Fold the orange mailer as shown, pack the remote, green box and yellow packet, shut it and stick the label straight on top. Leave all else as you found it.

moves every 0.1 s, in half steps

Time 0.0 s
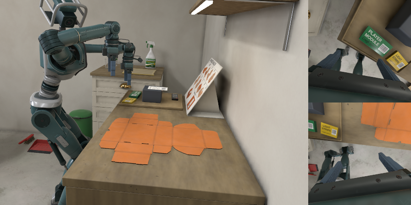C516 R451559582501600500527500404110e397522533 L462591670500600500526500404110e431545737

hold
hold
B500497499
B500494498
B499492497
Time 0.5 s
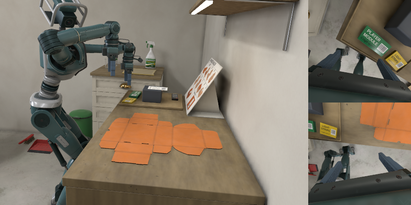C516 R451559580501600500526500404110e397522532 L463591668500600500526500403110e431545736

B499489496
B499486495
B499484494
B498482493
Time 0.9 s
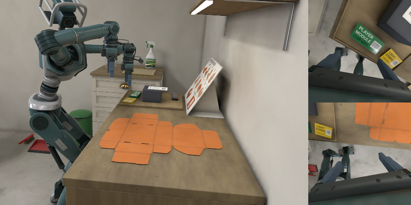C516 R451559573501600500525500403110e396522526 L464591661500600500524500403110e433545729

B498479492
B498476491
B498474490
B498472490
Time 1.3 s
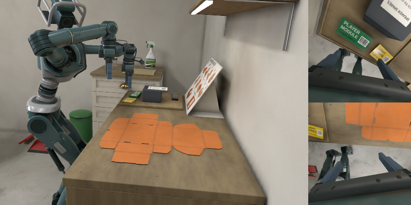C516 R450559561501600500522500402110e394522515 L466591648500600500522500402110e437545718

B498471489
B497469488
B497467487
B497465487
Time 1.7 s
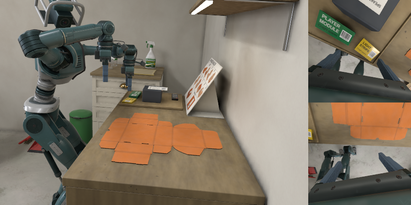C516 R449559544501600500519500402110e392522501 L468591631500600500518500402110e441545702

B497463487
B497462486
B496461485
B496461485
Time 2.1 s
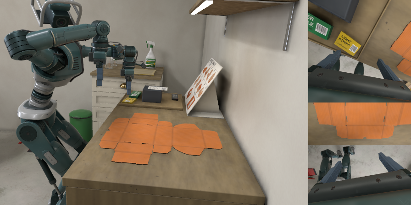C516 R447559525501600500515500401110e388522485 L469591611500600500514500401110e446545683

B496460485
B497459485
B497458484
B496458484
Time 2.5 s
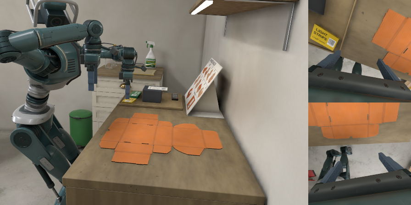C516 R444559504501600500510500401110e383522467 L470591589500600500510500400110e450545663

B496458484
B496459485
B497459485
B497460485
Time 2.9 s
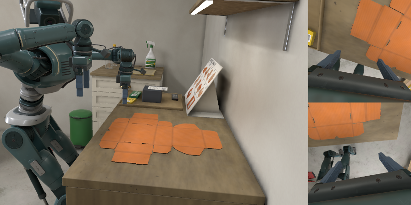C516 R440559483501600500506500400110e377522448 L470591567500600500505500400110e453545641

B496460485
B496461485
B497462486
B497463486
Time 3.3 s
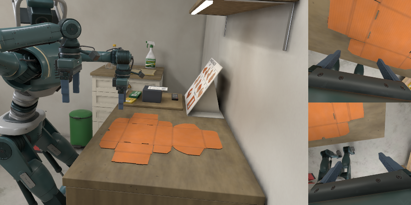C516 R435559464501600500501500400110e371522432 L469591546500600500501500400110e455545621

B497465487
B497466487
B497468488
B497470489
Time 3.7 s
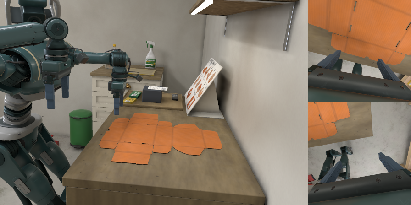C516 R430559447501600500498500400110e365522417 L467591528500600500497500400110e456545603

B498472490
B498474490
B498476491
B498478492
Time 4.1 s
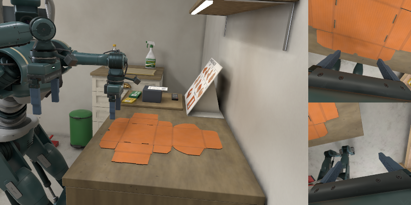C516 R426559435501600500495500400110e360522406 L465591515500600500495500400110e456545589

B498480493
B499483493
B499486494
B499489496
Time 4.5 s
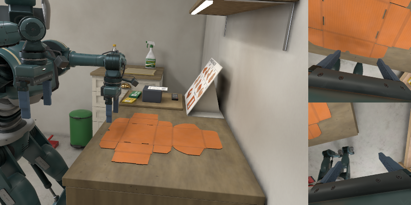C516 R424559427501600500493500400110e357522399 L464591506500600500493500400110e456545580

B499491497
B500494498
B500496498
hold
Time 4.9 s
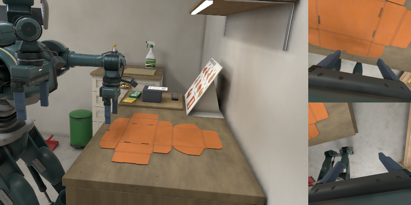C516 R423559424501600500492500400110e355522396 L463591503500600500492500400110e456545577

hold
hold
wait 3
L502500500
L506502495498502498500
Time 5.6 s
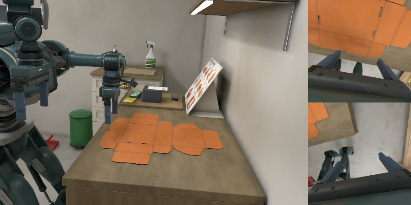C516 R423559424501600500492500400110e355522396 L463591503500600500492500400110e456545577

L513502490493506495500
L520502484489510489500
L530502478486512485500
L537502474482514482500
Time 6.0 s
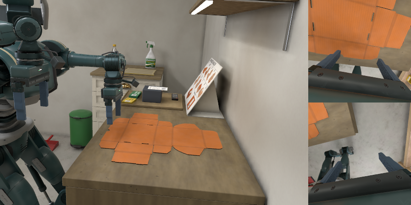C516 R423559424501600500492500400110e355522396 L467591500506600493486494401110e456545577

L545500471479518478500
L552496466479524474500
L558492463476528469500
L564486460476532463500
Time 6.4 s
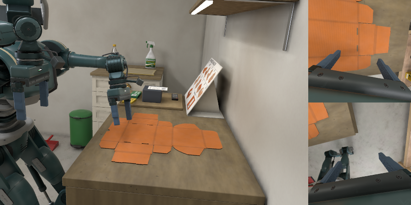C516 R423559424501600500492500400110e355522396 L478591493522595476468484407110e456547580

L568476458477534454500
L570466458478538448500
L568456458479542442500
L564448458480546434500
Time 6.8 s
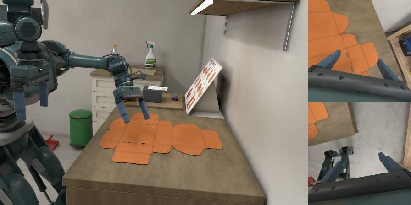C516 R423559424501600500492500400110e355522396 L492584484543577453438487422110e456549583

L556438461486548427500
L544430465489550421500e499514522
L533424468492552412500e497520527
L515424472497552406500e497520525
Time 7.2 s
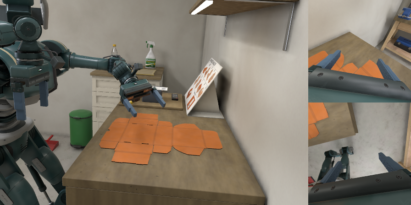C516 R423559424501600500492500400110e355522396 L502570477556543429417524450110e456552588

L497424476503552401500e495518529
L478428480506552395500e495518527
L462436488509552388500e495514527
L445448494513550382500
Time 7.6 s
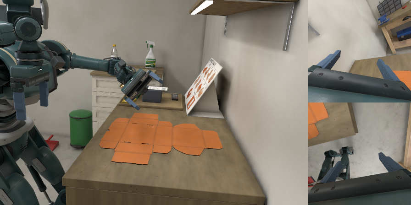C516 R423559424501600500492500400110e355522396 L499555473544508410445581481110e455554594

L436464501516548375500
L430482508519548369500
L433502516523546365500
L443520527525544364500e498480520
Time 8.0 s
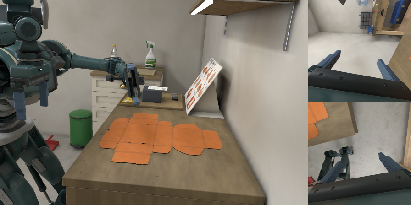C516 R423559424501600500492500400110e355522396 L485551474510496401532595500110e454554599

L456536535525544368500
L471546544527546372500
L484556552528548378500
L501560562529548384500e499464510
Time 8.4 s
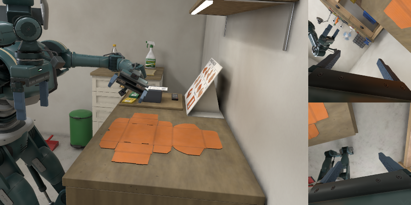C516 R423559424501600500492500400110e355523396 L478560483483520404594532490110e454549603

L517562575532550394500
L528558583535550401500
L535556591536552411500
L543548598537552421500
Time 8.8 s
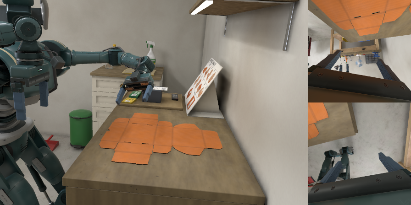C516 R423559424501600500492500400110e355523396 L483572500479557421584470456110e453542605

L548538603538552431500
L549530607541550439500
L547522609542548449500
L545510610541544457500
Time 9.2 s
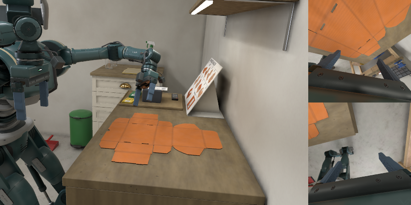C516 R423559424501600500492500400110e355523396 L493579522487585448544458420110e452535607

L540504606539540467500
L536496599537536474500e495482507
L531492591536532480500
L528488583532528484500
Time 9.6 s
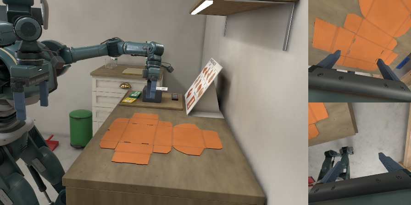C516 R423559424501600500492500400110e355522396 L501579543495597476513476404110e450531609

L523486576529524489500
L518486564525520493500
L512486553520516496500e496494504
L509490541516512496500e498498504
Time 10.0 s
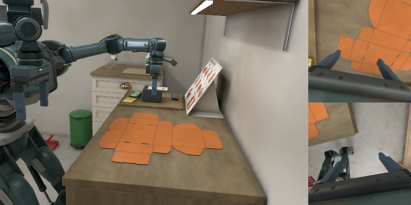C516 R423559424501600500492500400110e355522396 L505576557499600494496494400110e449527610

L505492530512508497500
L504494516508504499500
L501498506
hold
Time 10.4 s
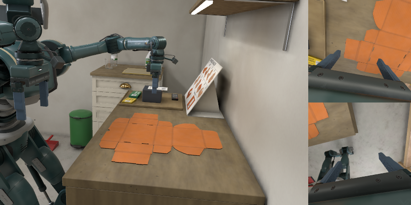C516 R423559424501600500492500400110e355522396 L506574562500600500493500400110e449527610

L500500500
hold
hold
R502500500
R506504499504502500500
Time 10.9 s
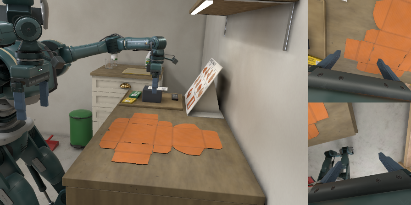C516 R423559424501600500492500400110e355522396 L506574562500600500493500400110e449527610

R512508499510504497500e505522493
R520514498514506496500e509534489
R530520497518508496500e517542486
R540526497524508495500e524552485
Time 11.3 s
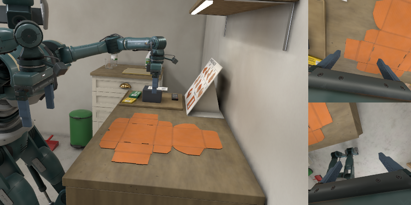C516 R428563424504599511488511401110e358528394 L506574562500600500493500400110e449527610

R549532502526508497500e534560484
R557538509528508499500e547566485
R566544516528508499500
R575546526528504501500e570566496 Le498500500
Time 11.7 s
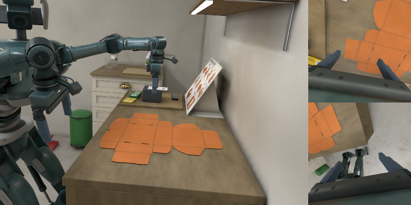C516 R440571426506595531483532407110e367542391 L506574562500600500493500400110e449527610

R583550539525502503500e587566502
R591548552521498504500e600554511
R590550564515496508500e603538518
R591544572509494507500e608526528
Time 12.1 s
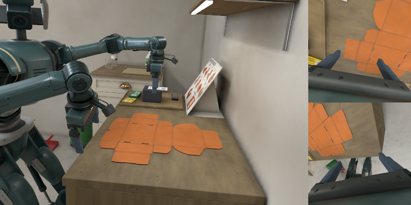C516 R459581438500590544483544412110e387553393 L506575562500600500493500400110e449527610

R590538578501492508500e613512537
R586534583495492507500e612496545
R582528581487492506500e607480552
R575520574482492502500e601470559
